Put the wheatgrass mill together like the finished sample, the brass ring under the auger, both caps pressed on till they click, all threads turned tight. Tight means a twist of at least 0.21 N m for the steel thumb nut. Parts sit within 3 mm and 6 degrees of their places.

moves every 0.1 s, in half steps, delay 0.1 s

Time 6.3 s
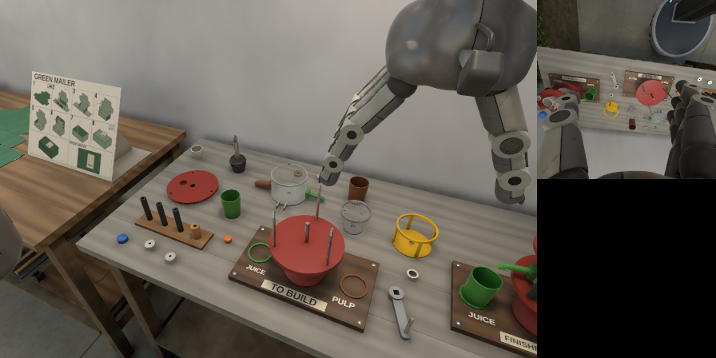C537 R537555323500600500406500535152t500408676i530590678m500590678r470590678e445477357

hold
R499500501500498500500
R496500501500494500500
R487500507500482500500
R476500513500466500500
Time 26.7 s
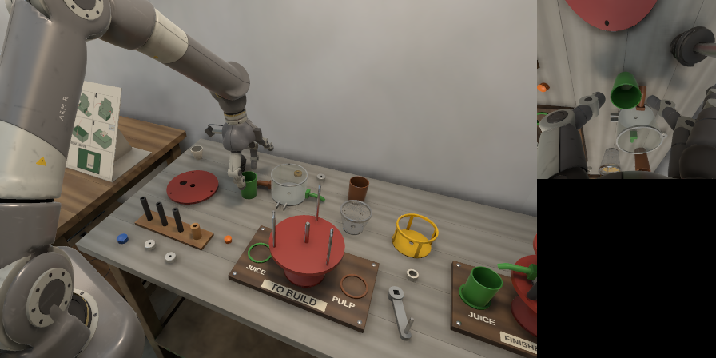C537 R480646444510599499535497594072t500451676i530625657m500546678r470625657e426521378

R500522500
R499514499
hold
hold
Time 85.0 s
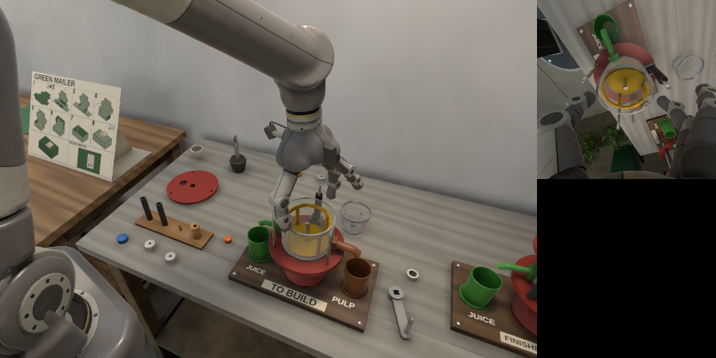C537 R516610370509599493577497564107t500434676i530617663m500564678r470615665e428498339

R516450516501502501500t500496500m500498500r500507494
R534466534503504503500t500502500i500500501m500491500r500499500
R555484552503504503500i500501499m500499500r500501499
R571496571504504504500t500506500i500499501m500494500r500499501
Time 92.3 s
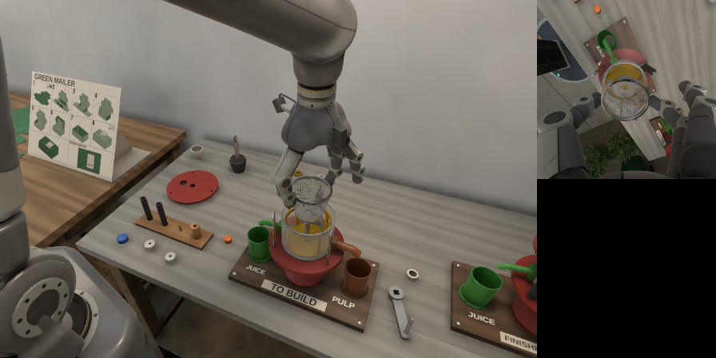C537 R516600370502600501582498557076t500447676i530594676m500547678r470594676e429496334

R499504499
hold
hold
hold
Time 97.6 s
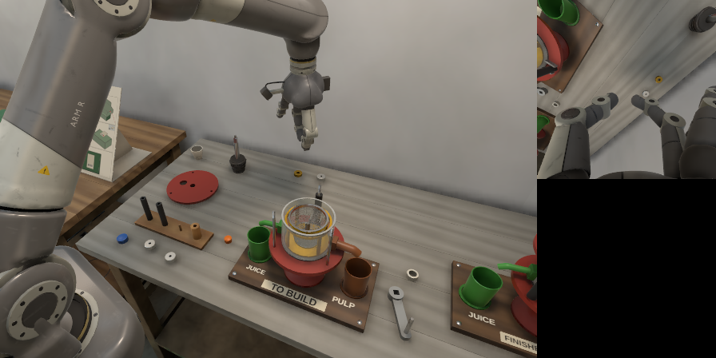C537 R519613439504600501468500595020t500474675i530623659m500518677r470623659e446522372

R507580603503444497500t500504499i500499500m500494498r500499500
R506582602504446496500t500500501i500502498m500501500r500502498
R506584596504450496500t500503499i500501499m500496499r500501499
R506588574503460497500t500501501m500505502
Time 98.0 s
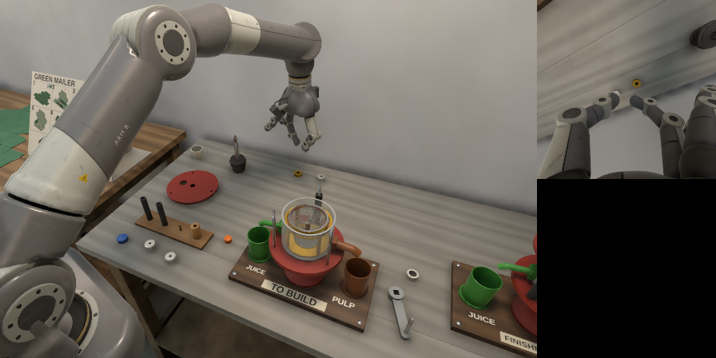C537 R520631462504600504433500574017t500476675i530620661m500516677r470621661e456542384

R506588551503474497500i500505496r500505496
R504574527503486497500
R503556508r500503497
R503534500m500501500
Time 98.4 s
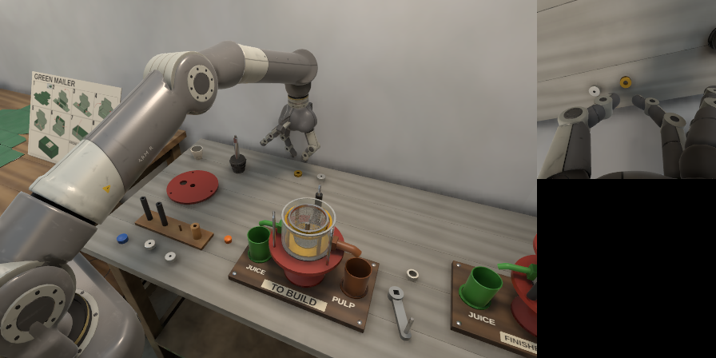C537 R520647469505600505424500564020t500477676i530624658m500520678r470624657e459554388

R501516499
R500504500
hold
hold
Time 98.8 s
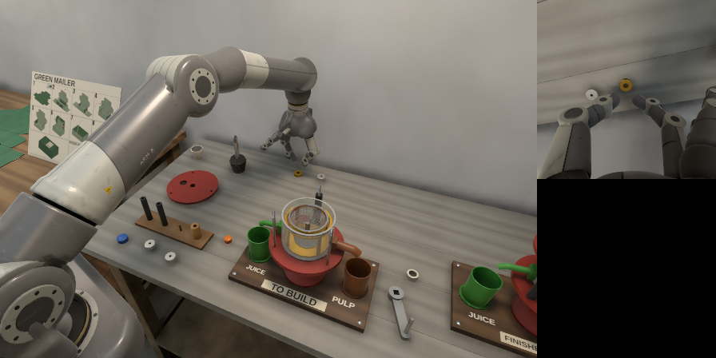C537 R520650469505600506424500565020t500477676i530625657m500520678r470624657e459556389

R499504499
R497510497
R494520494
R496526493
R496530496
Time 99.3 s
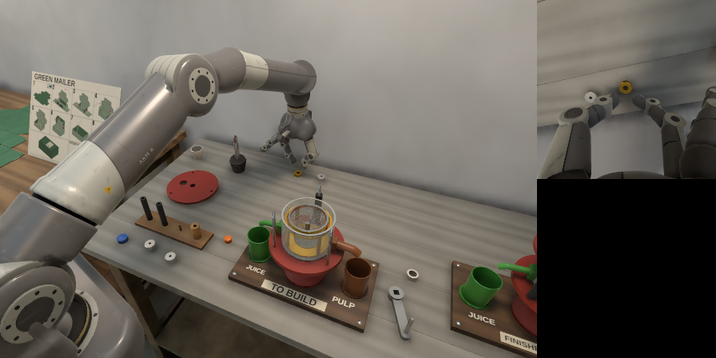C537 R520652468505600506424500565020t500477676i530625657m500520678r470624657e459555389

R499528499
R500522500
R501512499
R500504500
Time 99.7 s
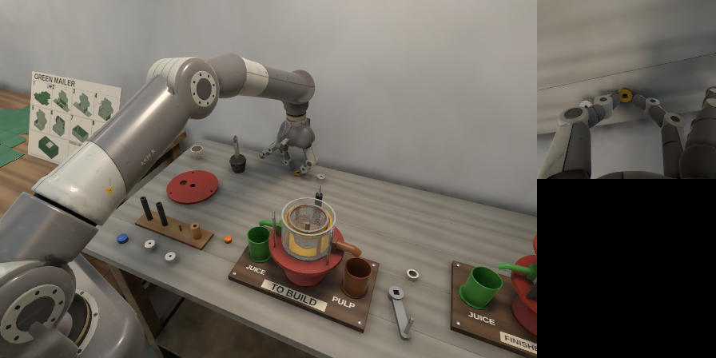C537 R519658468505600505424500565020t500477676i530625657m500520678r470624657e459557389

hold
R500500500t500505500m500495500
hold
Rt500506500m500495500
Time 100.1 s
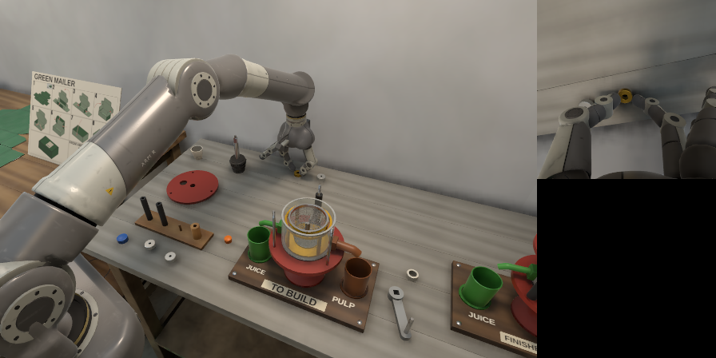C537 R519659468505600506424500565016t500479676i530625657m500518678r470624657e459557389

Rt500505500m500494500
Rt500505500m500495500
Rt500506500m500494500
Rt500505500m500494500
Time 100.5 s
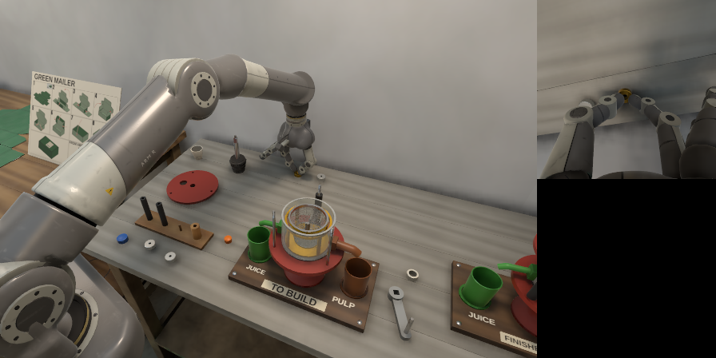C537 R519659468505600506424500565005t500485676i530625657m500513679r470624657e459557389

Rt500502499i500499501m500496498
Rt500505497i500496504m500492496r500495504
Ri500493506m500491496r500493506
Ri500491507r500492506
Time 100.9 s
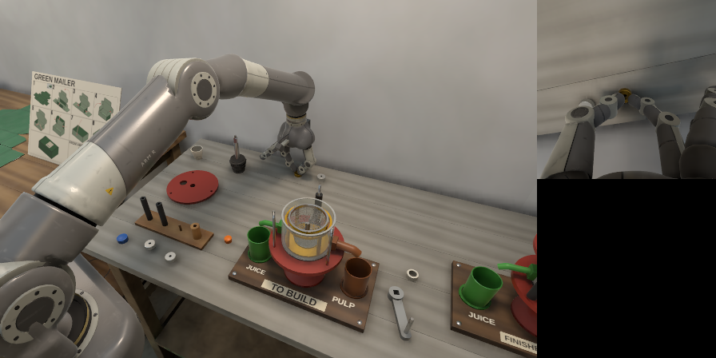C537 R519659468505600506424500565004t500485676i530623659m500512679r470622659e459557389

Ri500492506r500492506
Ri500496503r500492506
Rr500492505
Ri500502499r500492505
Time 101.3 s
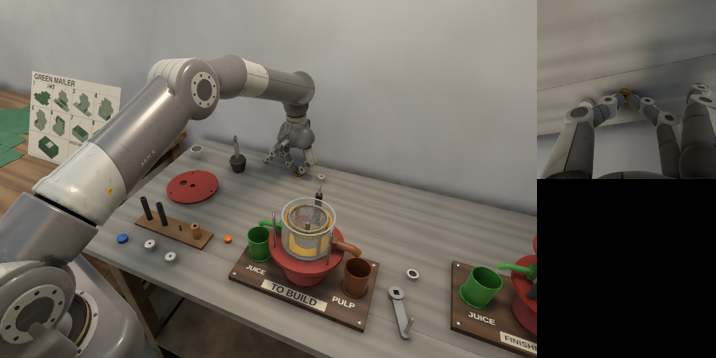C537 R519659468505600506424500565004t500484676i530609669m500512679r470612667e459557389

R500500500r500492505
R500492500r500493504
R501478499r500494503
R501448493
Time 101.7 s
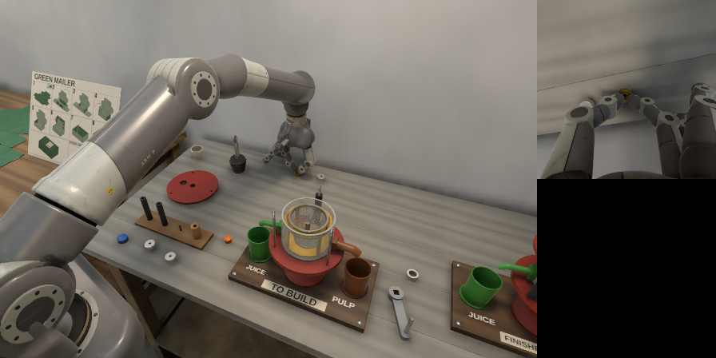C537 R519658468505600505424500565004t500485676i530611668m500512679r470603672e459557389

R499420482e484446484
R497400455e477416469
R496396431e476398451
R497398409e474392438
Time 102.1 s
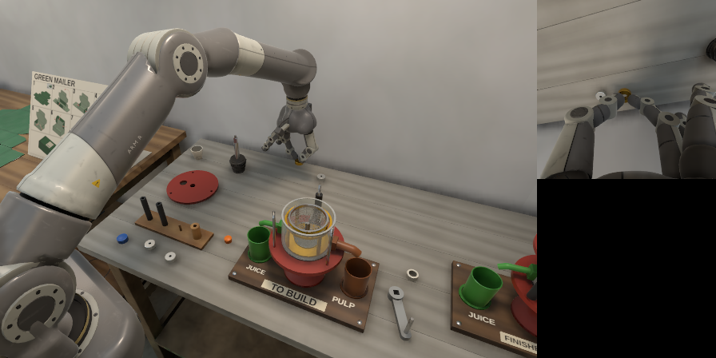C537 R519640461505600506424500565004t500485676i530611668m500512679r470600673e456545385

R495406400e472396429
R495410397e471406427
R495410394e470416422
R494410393e469426421
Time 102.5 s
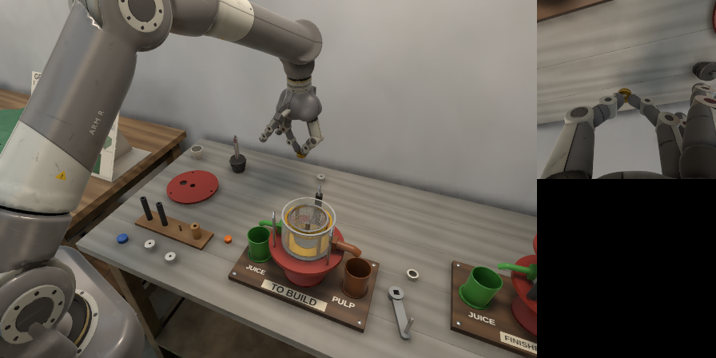C537 R518619439506600507424500565004t500485676i530611668m500512679r470600673e450521369

R495412391e467434419
R495426385e467442419
R495442380e467450419
R495466374e467458422
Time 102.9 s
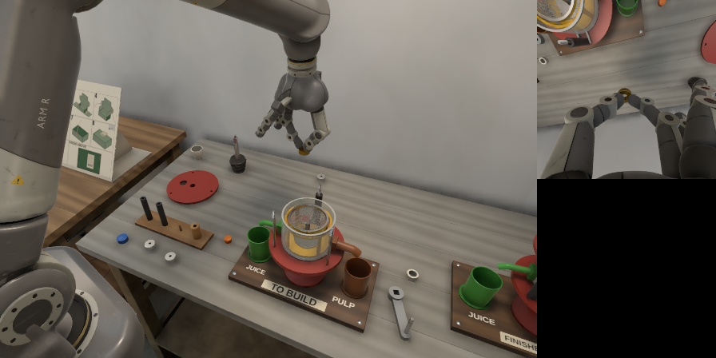C537 R517601411506600507424500565004t500485676i530611668m500512679r470600673e440503346

R494488373
R494500373
R495504374
R495516388
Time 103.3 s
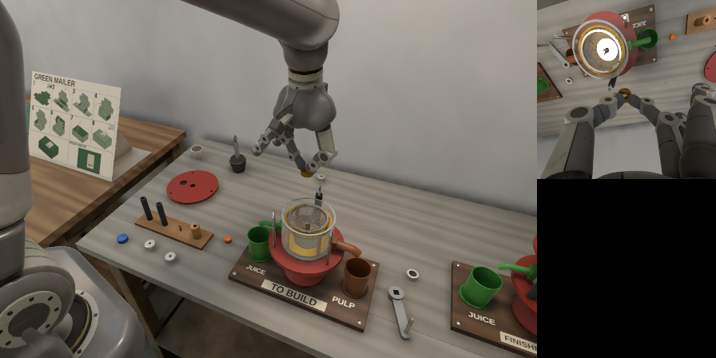C537 R515599387505600507424500565004t500485676i530611668m500512679r470600673e435497334

R495532411
R498548445
R499552473
R500538489
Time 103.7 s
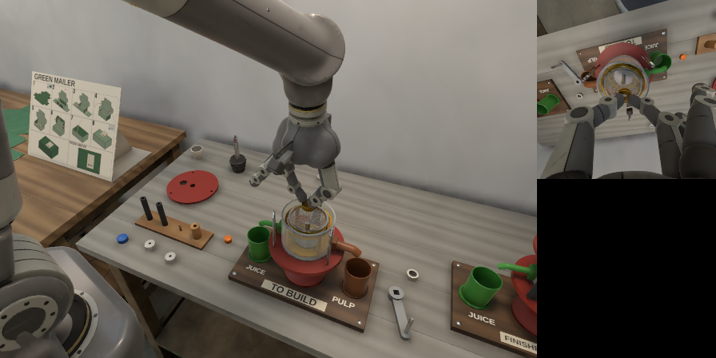C537 R515609370505600506424500565004t500485676i530611668m500512679r470600673e432495326

R500518497
R500506500
hold
hold
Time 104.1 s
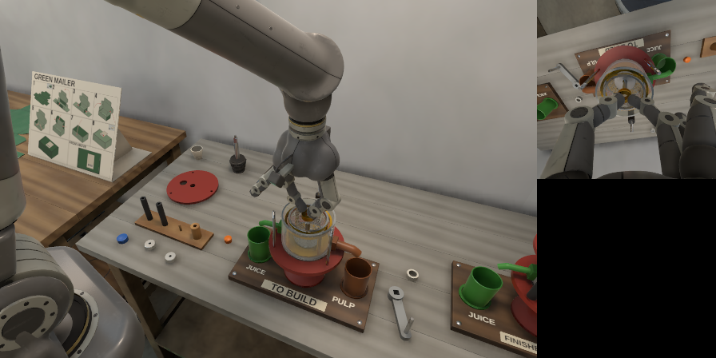C537 R515611370505600506424500565004t500485676i530611668m500512679r470600673e433496327

hold
R500502500
R500504500
R500506500
R500508500
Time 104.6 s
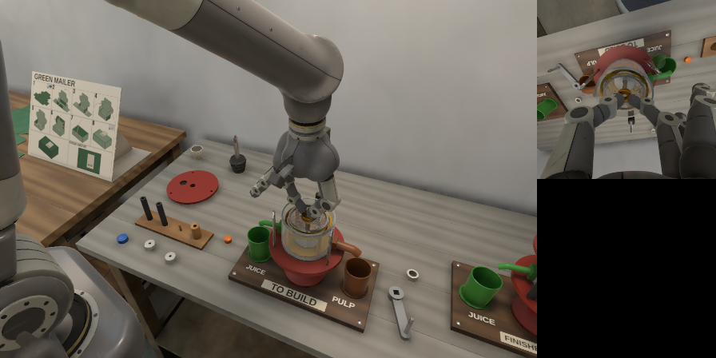C537 R515612370505600506424500565004t500485676i530611668m500512679r470600673e433496327

R500508500
R500508500
R500508500
R500508500
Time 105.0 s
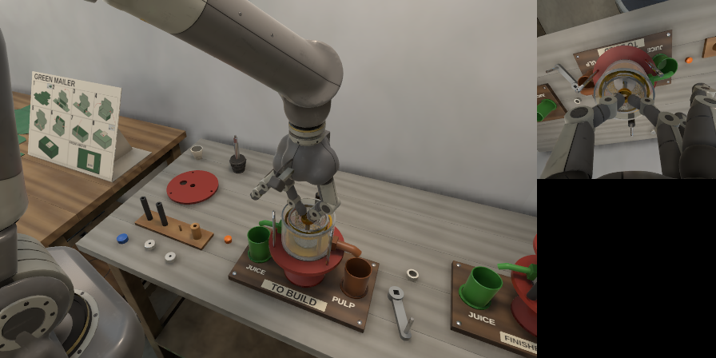C537 R515614370505600505424500565004t500485676i530611668m500512679r470600673e434496328

R500508500
R500506500
R500504500
R499506499
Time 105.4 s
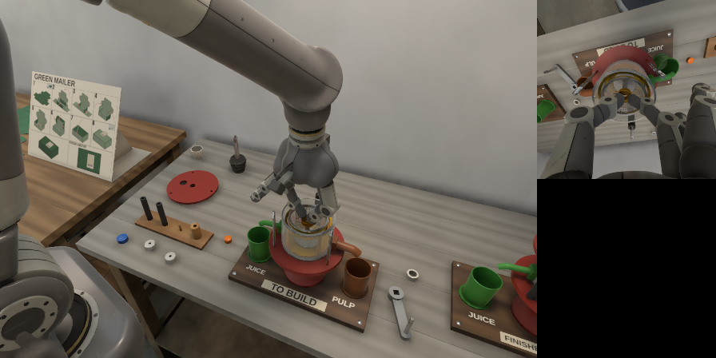C537 R515615370505600506424500565004t500485676i530611668m500512679r470600673e435496328

R499506499
R500506500
hold
R500502500
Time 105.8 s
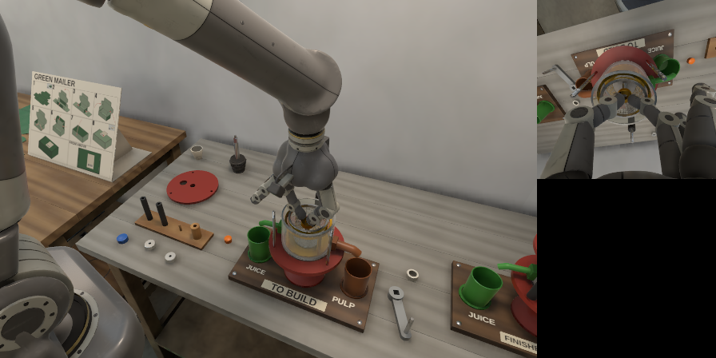C537 R515617370505600506424500565004t500485676i530611668m500512679r470600673e435496329

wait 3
Rt500505498i500501499m500493496r500502499
Rt500501499i500506495m500498498r500510494
Rt500497500i500509493m500503499r500519488
Rt500496500i500511491m500505500r500517489
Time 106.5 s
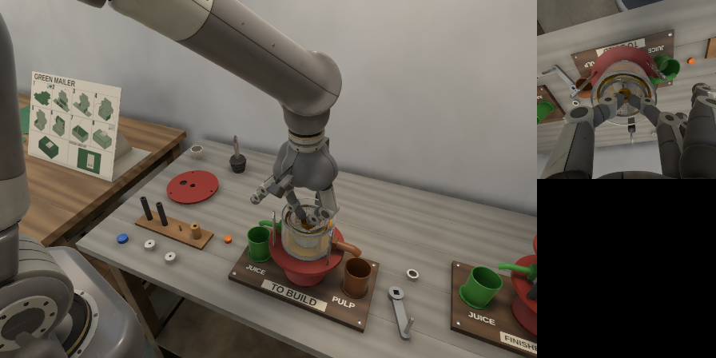C537 R515617370505600506424500565005t500484676i530614666m500512678r470606670e435497329

Rt500496500i500509493m500506500r500512492
Rr500508493
hold
Ri500501499r500502498
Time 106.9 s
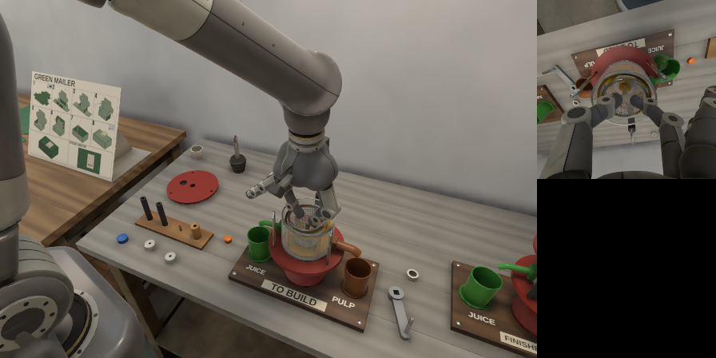C537 R515617370505600506424500565013t500481676i530624658m500517678r470623659e435496329

Rm500502501r500503497
Rr500503497
Rr500505496
hold
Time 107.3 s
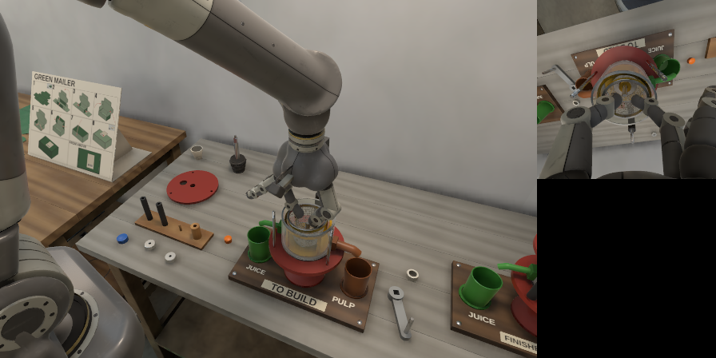C537 R515617370505600506424500565015t500480676i530623658m500518678r470620661e435496329

hold
R500490500
R500476500t500496500m500505500
R497460506t500491500m500511500
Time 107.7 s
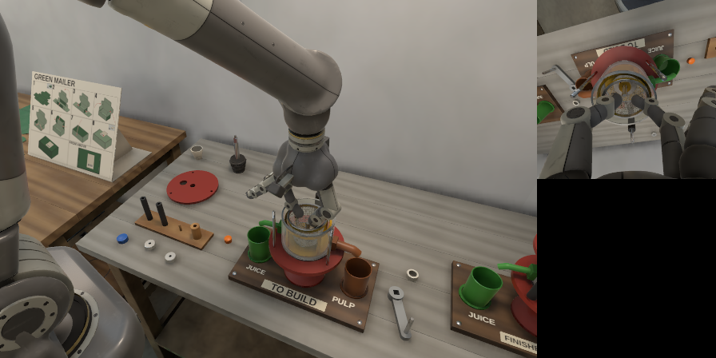C537 R515616370505600506424500565015t500480676i530623658m500518678r470623658e435496329

R493450516t500491500m500508500
R485464541m500504500
R472484568500500503500
R464496593499500504500
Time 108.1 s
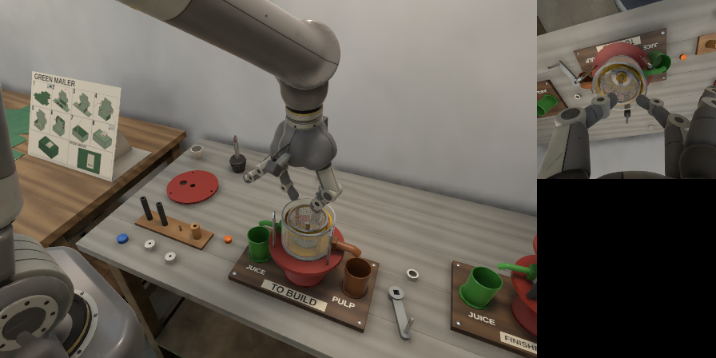C537 R512607376505600506424500565032t500471676i530623658m500527678r470623658e432496328

R456500609
R452502616500500503500
R449500616501500504500
R452500616501500504500
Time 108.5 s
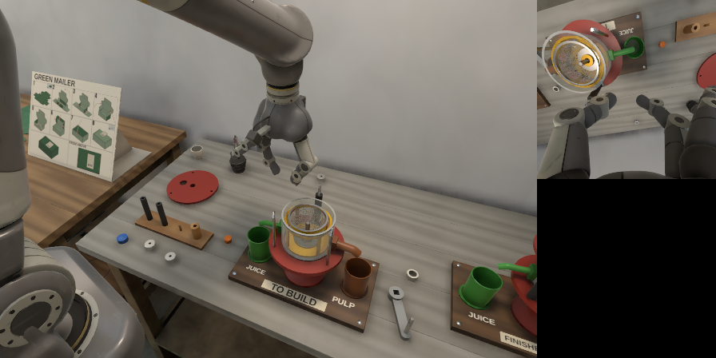C537 R502607400502600505424499565033t500471676i530623658m500527678r470623658e434498338

R452500616e502522561
R451500618500498503500e500526565
R451500618e503530565
R452500616501500504500e504534566
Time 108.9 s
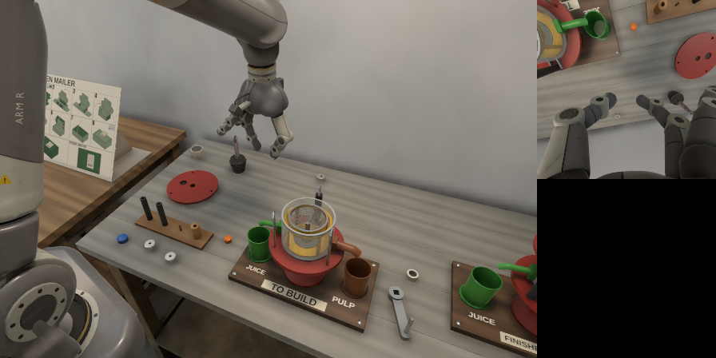C537 R493607423500600504424497565033t500471676i530623658m500527678r470623658e434502348

R452500616
R452500616503500503500
R452502616501500504500
R455504613
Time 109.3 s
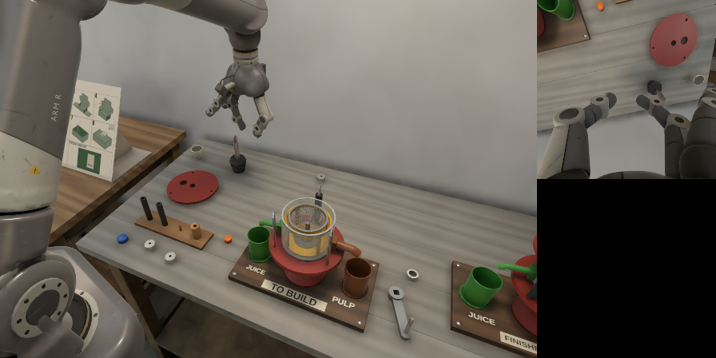C537 R482607448498600504424495565033t500471676i530623658m500527678r470623658e435511364

R456510609501498501500
R462526592501498501500
R472542568503500503500
R486554540
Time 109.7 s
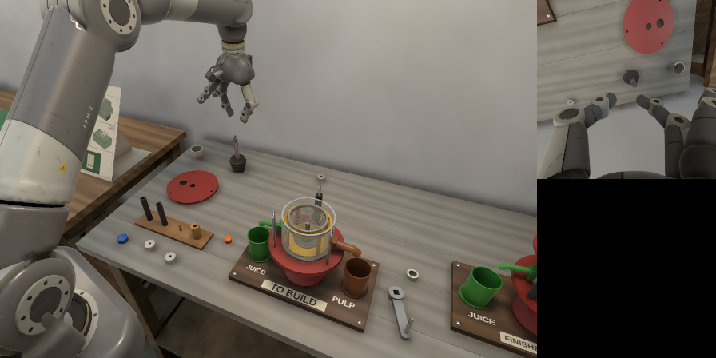C537 R471611474495600503424494565033t500471676i530623658m500527678r470623658e436529382

R494552517
R500536503
R501518499
R501506499
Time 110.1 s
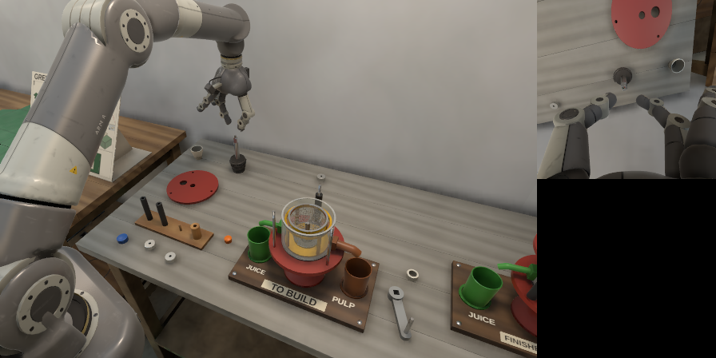C537 R470620478495600504424493565033t500471676i530623658m500527678r470623658e436532385

hold
hold
hold
R501504499
R501512499
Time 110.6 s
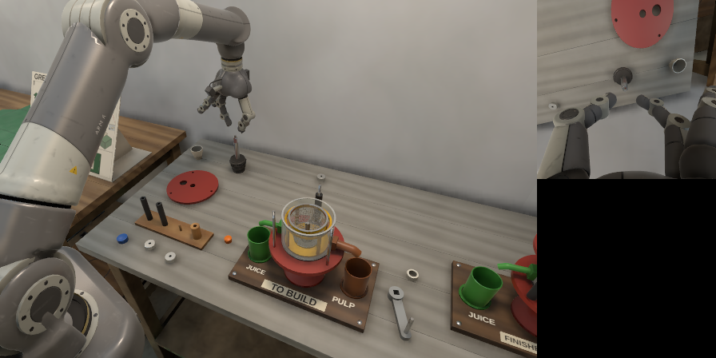C537 R470621477495600505424493565033t500471676i530623658m500527678r470623658e437532385

R499524499
R497532497
R497536497
R497538497e494508509
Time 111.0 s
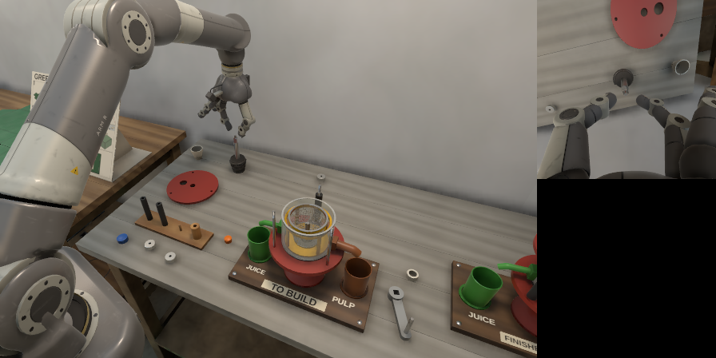C537 R469626477495600505424493565033t500471676i530623658m500527678r470623658e437533385

R499540499
R500540500
R500538500
R500534500
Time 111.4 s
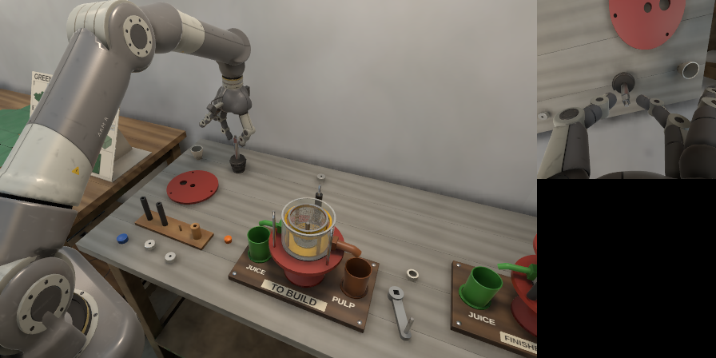C537 R469635477495600504424493565033t500471676i530623658m500527678r470623658e437536387

R500526500
R500516500
R500506500
hold
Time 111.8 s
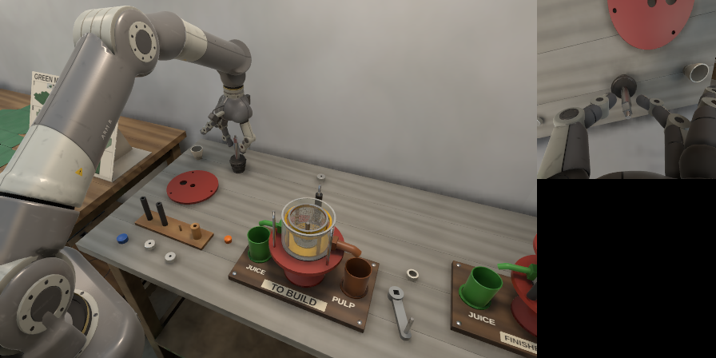C537 R469640477495600505424493565033t500471676i530623658m500527678r470623658e437537388

hold
Rt500505500m500495500r500501499
Rm500494500
Rt500505500
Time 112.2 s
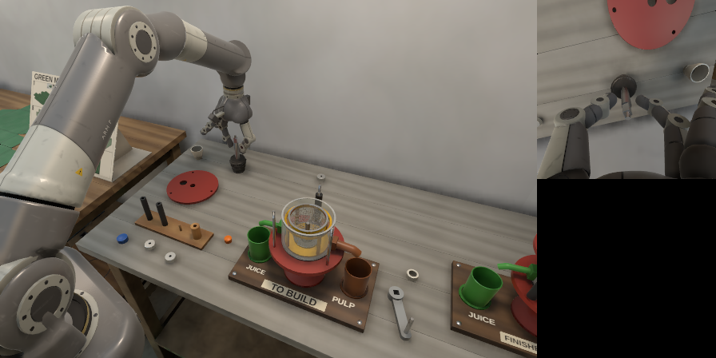C537 R469640477495600505424493565029t500473676i530623658m500525678r470623659e437537388

Rt500505500m500494500r500502498
Rt500505500m500494500
Rt500505500m500494500
Rt500505500m500494500
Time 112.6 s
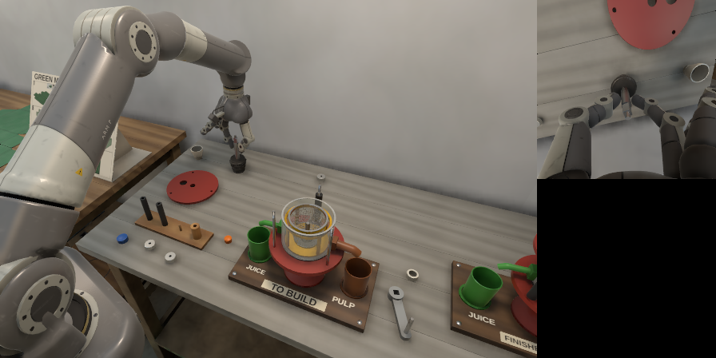C537 R469640477495600505424493565015t500479676i530623658m500517678r470622659e437537388

Rt500502500m500494500
Rt500504498i500501499m500493497r500502498
Rt500511495i500498502m500483492r500499501
Rt500518492i500494505m500474486r500495504
Rt500519492i500491507m500473486r500492506
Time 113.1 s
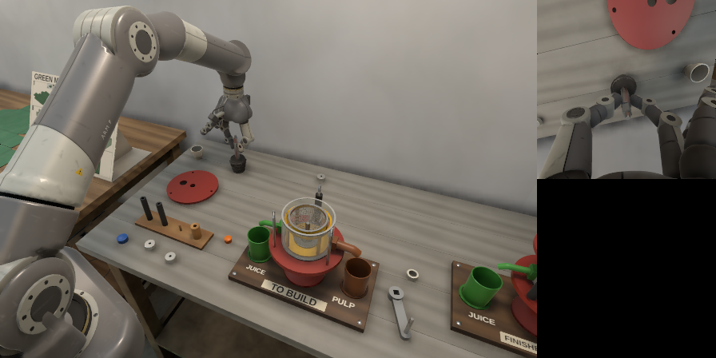C537 R469640477495600505424493565011t500480676i530622659m500515678r470621660e437537388

Rt500519492i500491507m500472486r500491506
Ri500494504r500492506
Ri500497502r500492505
Rr500492505
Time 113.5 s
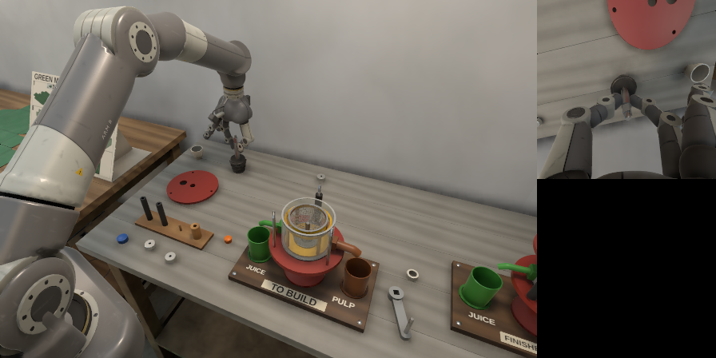C537 R469641477495600505424493565009t500481675i530608670m500514678r470611668e437537388

hold
Rr500494503
Rr500494503
hold
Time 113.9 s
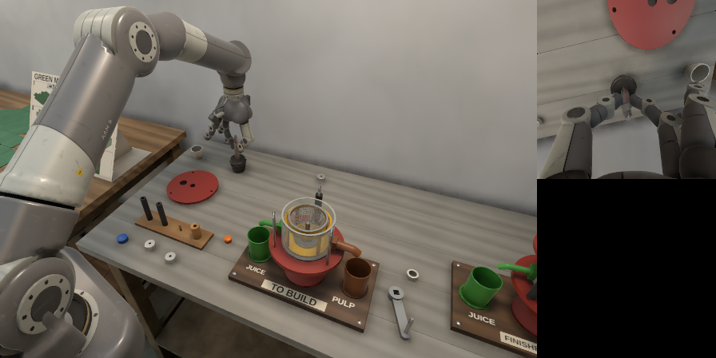C537 R469641477495600505424493565009t500481675i530606672m500514678r470603672e437537388

R499496499i500502499r500495502
hold
Rr500496502
hold
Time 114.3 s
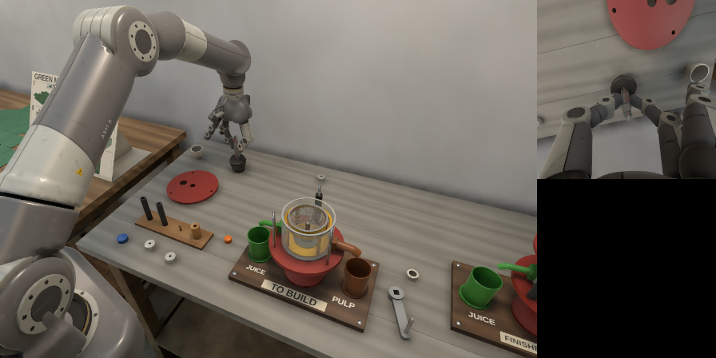C537 R469640477495600505424493565009t500481675i530607671m500514678r470597675e437537388

hold
R501490499
R501476499
R504444493
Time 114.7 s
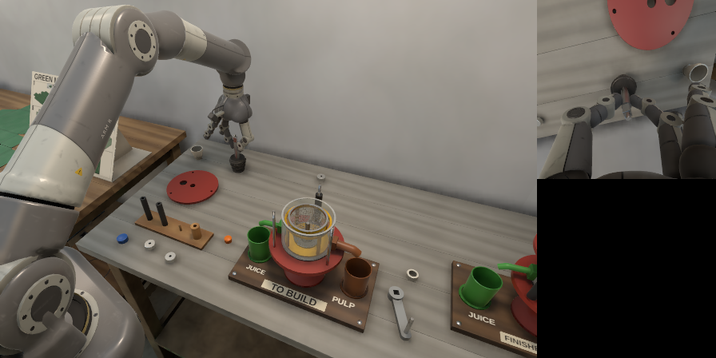C537 R469639477495600505424493565009t500481675i530607671m500514678r470595677e437537388

R508416483
R518398459
R528396432
R537398415
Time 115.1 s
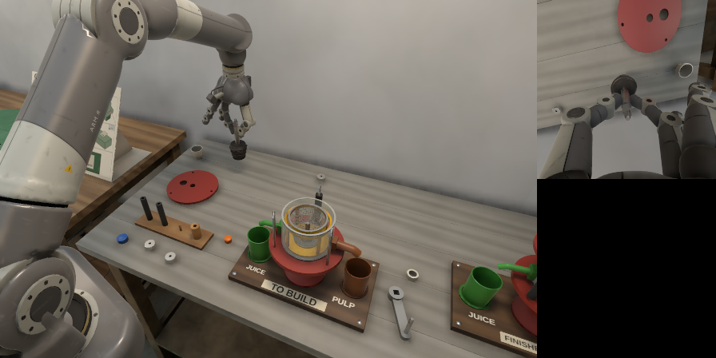C537 R472621470495600505424493565009t500481675i530608671m500514678r470595677e436528382

R539402407
R542408404
R542410401e491448429
R544416397e490454431
